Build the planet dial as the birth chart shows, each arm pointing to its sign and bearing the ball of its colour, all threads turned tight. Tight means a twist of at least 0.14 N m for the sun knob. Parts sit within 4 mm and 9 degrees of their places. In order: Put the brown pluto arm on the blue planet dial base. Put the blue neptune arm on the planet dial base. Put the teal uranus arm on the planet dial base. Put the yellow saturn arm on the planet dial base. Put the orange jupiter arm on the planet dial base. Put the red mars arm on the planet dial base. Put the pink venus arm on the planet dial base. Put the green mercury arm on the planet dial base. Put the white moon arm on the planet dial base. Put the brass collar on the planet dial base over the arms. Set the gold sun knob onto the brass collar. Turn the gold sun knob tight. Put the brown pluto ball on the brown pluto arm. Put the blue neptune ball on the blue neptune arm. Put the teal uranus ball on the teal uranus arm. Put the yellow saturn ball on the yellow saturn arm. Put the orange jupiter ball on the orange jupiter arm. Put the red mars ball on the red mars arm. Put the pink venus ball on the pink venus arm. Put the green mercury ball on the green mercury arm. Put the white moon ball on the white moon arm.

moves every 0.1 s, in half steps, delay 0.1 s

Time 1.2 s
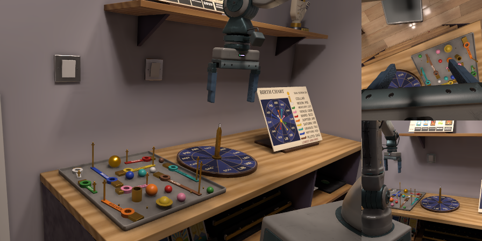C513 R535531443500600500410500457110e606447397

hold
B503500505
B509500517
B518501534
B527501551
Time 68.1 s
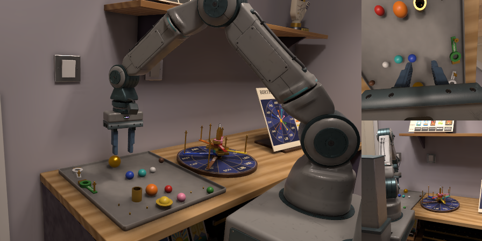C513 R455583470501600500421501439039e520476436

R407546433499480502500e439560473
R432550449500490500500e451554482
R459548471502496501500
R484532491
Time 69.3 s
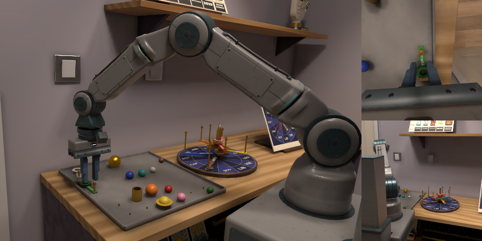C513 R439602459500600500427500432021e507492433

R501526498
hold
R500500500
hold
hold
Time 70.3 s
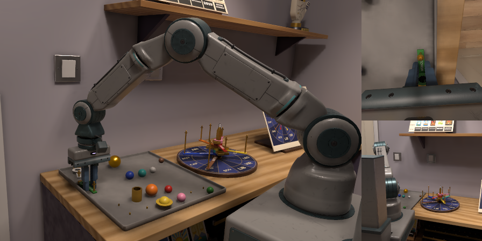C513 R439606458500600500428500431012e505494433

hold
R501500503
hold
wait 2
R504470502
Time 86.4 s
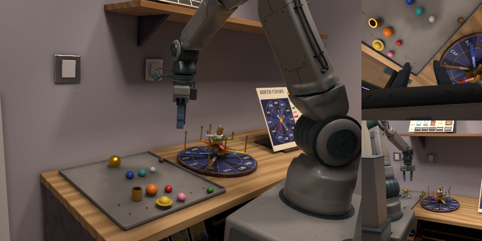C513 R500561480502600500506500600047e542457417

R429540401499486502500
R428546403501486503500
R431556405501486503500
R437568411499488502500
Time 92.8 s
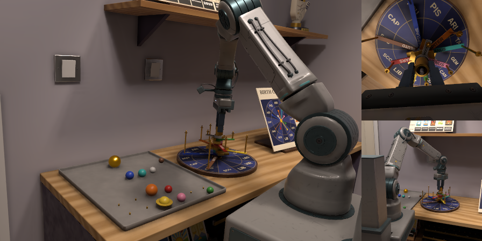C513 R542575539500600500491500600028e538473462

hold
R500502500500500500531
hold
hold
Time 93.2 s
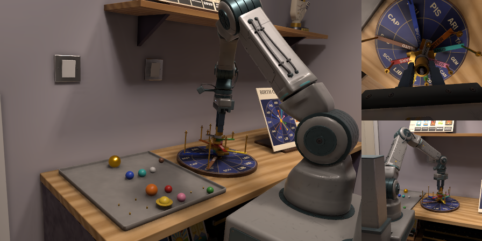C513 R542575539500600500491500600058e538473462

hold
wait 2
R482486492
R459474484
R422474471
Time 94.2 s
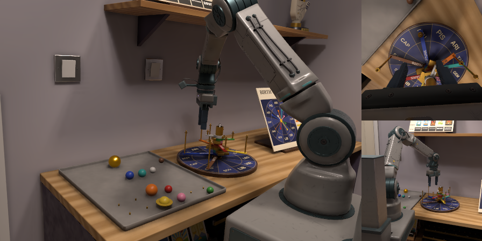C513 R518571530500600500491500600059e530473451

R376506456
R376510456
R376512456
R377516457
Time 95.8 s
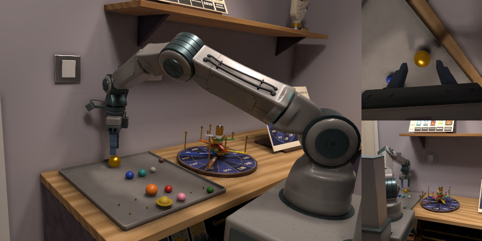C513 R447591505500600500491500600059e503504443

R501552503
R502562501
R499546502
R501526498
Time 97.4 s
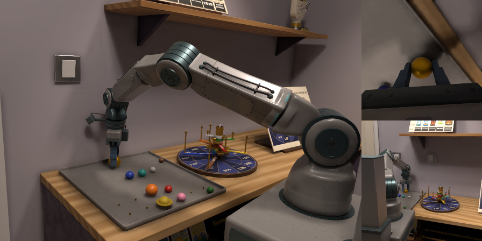C513 R447603506500600500491500600042e501510445

R500500500500500500490
R500500500500500500490
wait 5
R502472501500496500500
R506444501500486500500
R520416504500458500500
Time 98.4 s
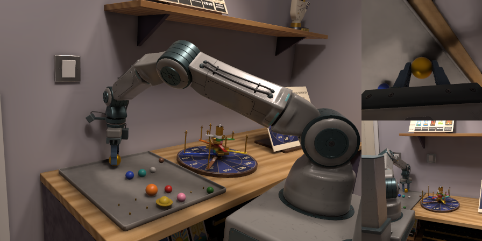C513 R448598506500600500487500599042e502507444

R534408509500428500500
R542418514500408500500
R548436517500400500500
R549452518500396500500e538448514
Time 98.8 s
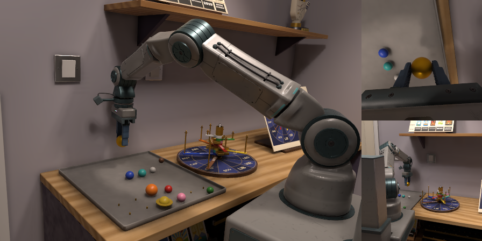C513 R455582508500600500433500574042e510492446

R551456519500396500500
R552462517500396500500
R552466517500396500500
R556470519500396500500
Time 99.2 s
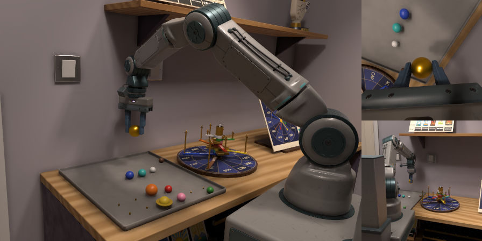C513 R466574512500600500400500510042e519482449

R557472520500396500500
R559474521500398500500
R559476521500398500500
R560478520500396500500
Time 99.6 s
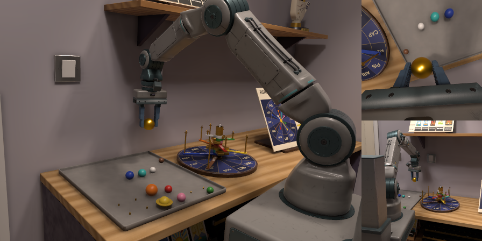C513 R478568516500600500420500441042e530475454

R560480520500396500500
R562482520500396500500
R562484520500396500500
R561486522500396500500
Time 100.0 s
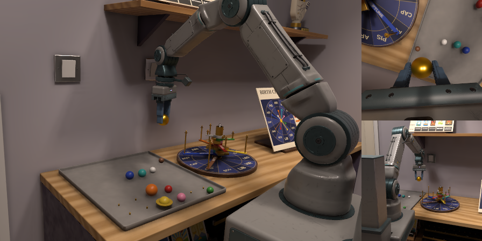C513 R490565521500600500481500402042e541469459

R561486522502398501500
R562488520502398501500
R564490521500396500500
R564492521500396500500
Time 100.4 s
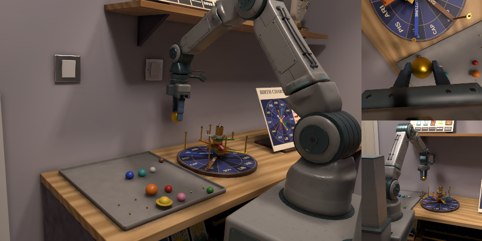C513 R503562525500600500552500414042e552465462

R563492523500396500500
R564492521500396500500
R564494521500396500500e541492509
R565496522500396500500
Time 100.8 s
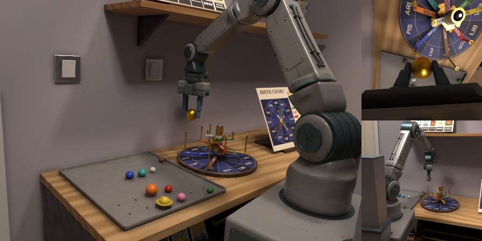C513 R516561530500600500596500472042e562463465

R565496522500400500500
R559498521500424500500
R552502517500450500500
R544502515500464500500
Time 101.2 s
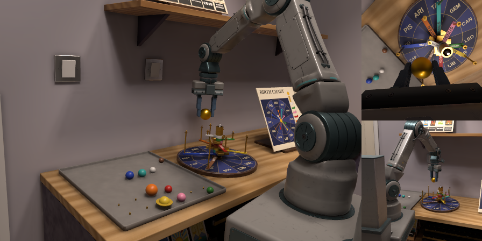C513 R528560534500600500596500527042e570462467

R542502514500466500500e537500511
R546504516500470500500e563508526
R550508516500480500500e573512529
R552510517e566514525
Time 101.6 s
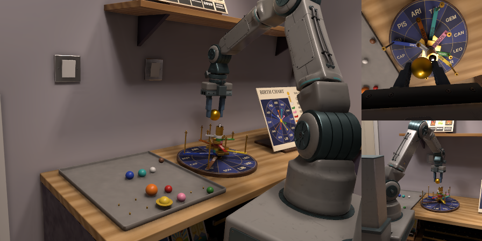C513 R538561538500600500589500546042e581464471

R531508510500498500500e538508514
hold
hold
hold
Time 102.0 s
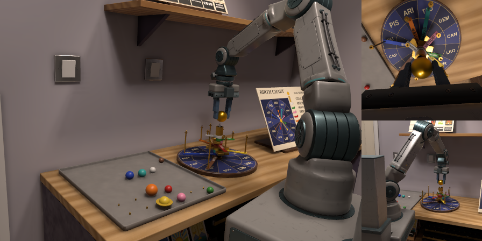C513 R542562539500600500588500547042e586465473

hold
R500502500
R498510499
R500518500
R500520500e509510512
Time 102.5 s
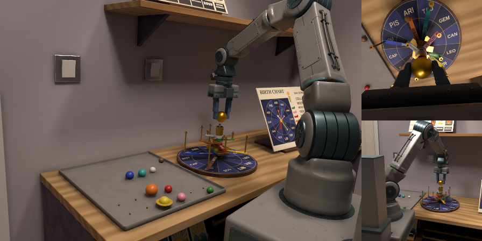C513 R542564539500600500589500547042e585465473

R500516500e514510512
hold
R500514500
hold
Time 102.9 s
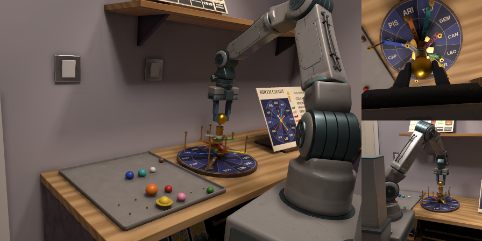C513 R542565539500600500589500546042e587466474

hold
R498498499e508502502
R498484499e516500500
R500480500e514500499
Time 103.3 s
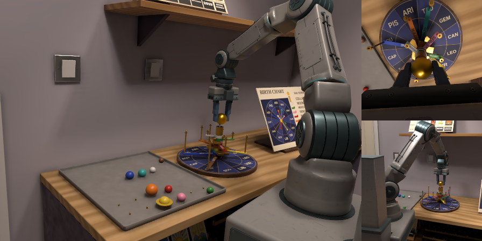C513 R541565539500600500589500546042e589466475

hold
hold
hold
hold
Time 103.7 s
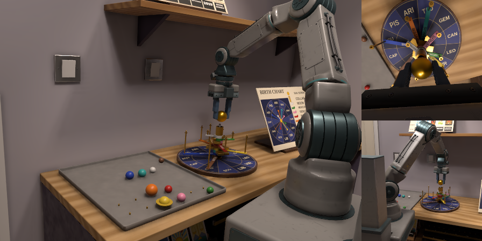C513 R542562539500600500589500546042e590466474

hold
R501500498
hold
hold
hold
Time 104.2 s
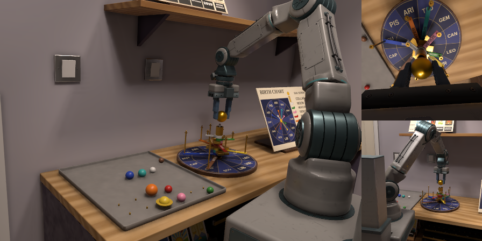C513 R542562539500600500589500546042e590466474

R497508501
R496516503
R497520501
R500516500
R500508500
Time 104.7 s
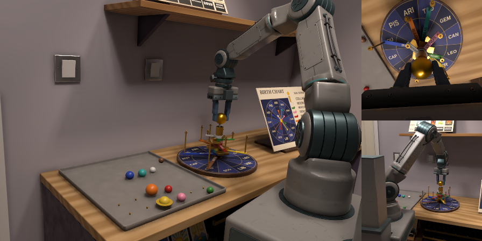C513 R541566539500600500589500546042e589467476

R500504500
hold
hold
R503502499500548500504
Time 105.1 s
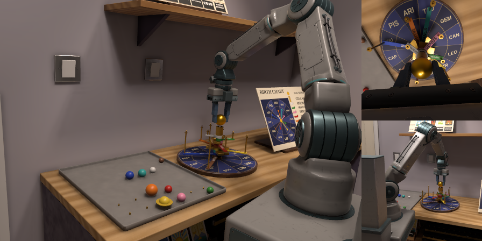C513 R541566539500600500589500547042e589468476

R503502499500598500500
R503502499500622500500
R501502498500622500500
R501502498500622500500
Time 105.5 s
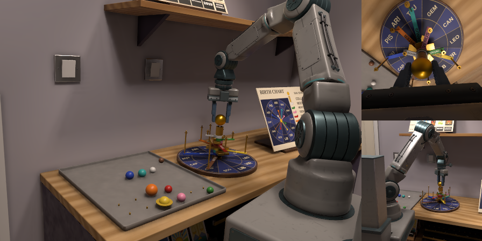C513 R541566539499600500599501483042e583465473

R501502498500624500500
R501500498500624500500
R499500497500622500500
R499500497500622500500
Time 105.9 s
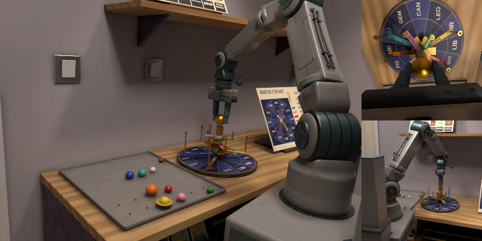C513 R541566539500600500550500414042e577464470

R497500496500622500500
R497500496500622500500
R497500496500622500500
R496500498500624500500
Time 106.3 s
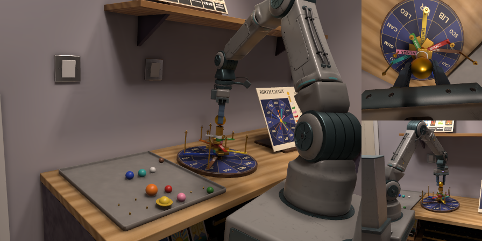C513 R542566539500600500466500406042e571463468

R496500498500624500500
R496500498500622500500
R496500498499622502500
R496500498499622502500
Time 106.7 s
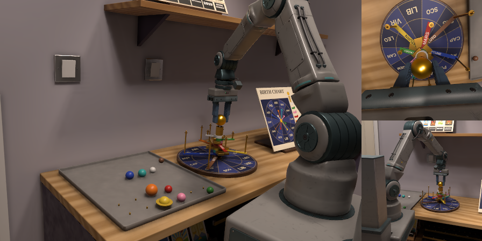C513 R541566539500600500406500466042e565463466

R496500498500622500500
R496500500500622500500
R496500500499622502500
R496500500499622502500
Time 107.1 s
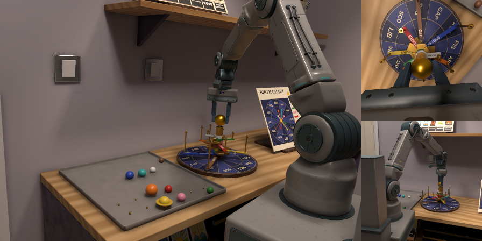C513 R541566539500600500413500550042e559464464

R496500500500624500500
R496500500500624500500
R496500500500622500500
R496500500499622502500
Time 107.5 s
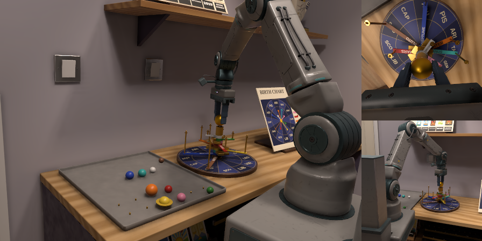C513 R541566539500600500473500596042e554465463

R496500500499622502500
R496500500500622500500
R496500498498622499500
R496500498497622501500
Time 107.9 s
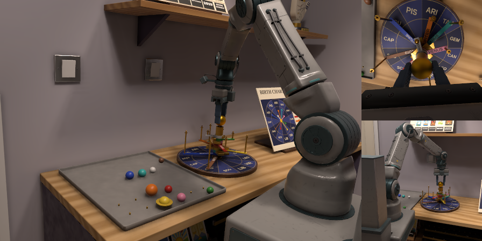C513 R541566539500600501564499576042e546468460

R496500498499614502500
R496500498499574502500
R496500498499530502500
hold
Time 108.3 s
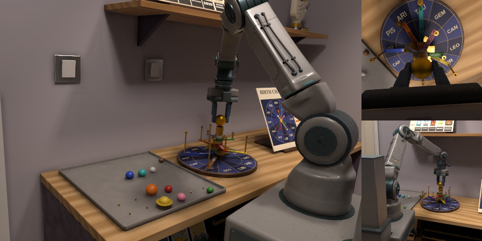C513 R542566539500600501598500522042e541470459

hold
R496500498499498502511
hold
hold
